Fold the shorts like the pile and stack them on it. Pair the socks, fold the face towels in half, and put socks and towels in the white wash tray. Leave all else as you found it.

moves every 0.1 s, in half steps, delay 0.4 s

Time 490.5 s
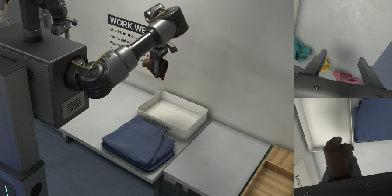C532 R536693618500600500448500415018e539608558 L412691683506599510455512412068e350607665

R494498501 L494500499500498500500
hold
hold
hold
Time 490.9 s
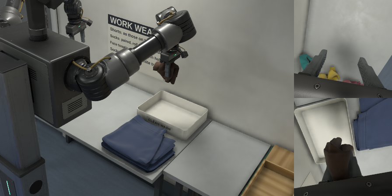C532 R543693613500600500442500418018e542608553 L423691685506599510449512415068e360607670

hold
hold
hold
hold
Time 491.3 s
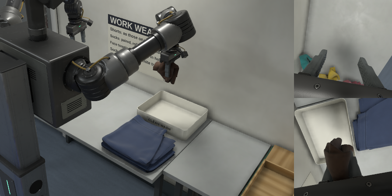C532 R542693613501600500442500418018e542608553 L422691684506599510450512414068e360607670

B500500500
R500502500 L500502500
R500510500e500510500 L500510500e500510500
R500522500e500524500 L500522500e500524500
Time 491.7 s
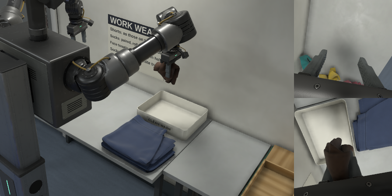C532 R542693612501600500442500418018e542609552 L423691684506599510450512414068e360607671

R500536500e500538500 L500536500e500538500
R500548500e500546500 L500548500e500546500
R500560500e502554501 L500560500e501554503
R500556500e502552501 L500556500e501552503
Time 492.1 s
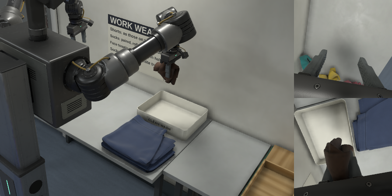C532 R542695612501600500442500418018e542611552 L423693684506599510450512414068e360609671

R501548498e503548499 L500548500e499548502
R500538500e501540498 L500538500e498540499
R499540497e500542500 L499540497e500542500
R500542500e500544500 L499544497e500544500
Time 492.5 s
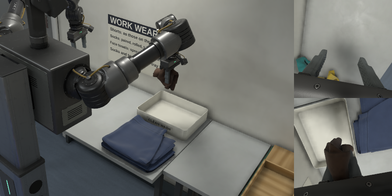C532 R542706612500600500442500418018e542621553 L423704684506599510450511414068e360619671

R500544500e500544500 L500546500e500544500
R500540500e498542499 L502542501e500542500
R500542500e498542499 L500540500e500542500
R500542500e500544500 L498542499e500544500
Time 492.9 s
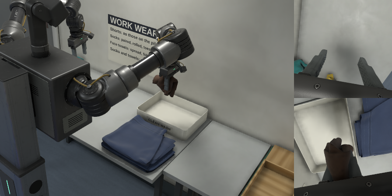C532 R542714612501600500442500418018e542629553 L423712684506599510450512414068e360628671

R500544500e500544500 L498542499e500544500
R500542500e500544500 L500544500e500544500
R500538500e498540499 L500538500e499540497
R500526500e497532498 L500526500e499532497
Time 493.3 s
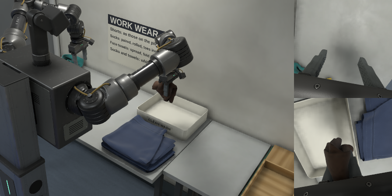C532 R542722612501600500442500418018e542638553 L423720684506599510450512414068e360636671

L500510500
R498502499
R498500499
hold
